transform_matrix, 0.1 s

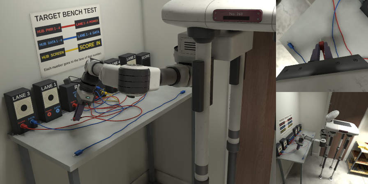R 617 299 931, 21 38 -90, 87 -50 -1, 15. Base. Camera -333 999 1450, 61 -71 -35, -77 -63 -7
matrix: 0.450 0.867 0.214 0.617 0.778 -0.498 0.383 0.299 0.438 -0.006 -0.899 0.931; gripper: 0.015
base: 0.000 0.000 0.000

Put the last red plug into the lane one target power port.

matrix: 0.581 0.762 0.286 0.648 0.681 -0.647 0.342 0.299 0.446 -0.004 -0.895 0.934; gripper: 0.000
